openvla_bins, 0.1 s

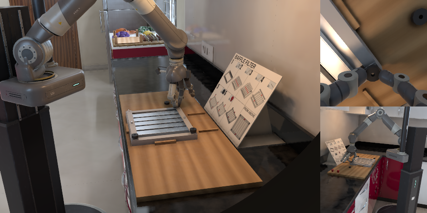R 79 -22 1494, 5 92 38, 47 -36 81, 18, tips 0 -23 175, 30 112 167, 0 18 177, -30 109 170. Base. Camera 586, -3 -93 -36

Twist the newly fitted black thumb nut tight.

128 128 128 129 167 143 5 128 128 128 128 128 128 128 128 128 128 128 128 128 128 128
